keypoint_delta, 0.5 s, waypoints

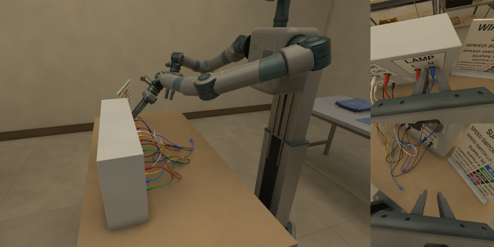R -105 402 1359, -23 94 -27, -75 1 66, 34. L -287 438 1125, -63 74 -21, -31 1 95, 26. Base. Camera 646, 0 40 92, 100 -1 0

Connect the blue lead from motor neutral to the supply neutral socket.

R500500501 L525482509499500500499500500 B500500500
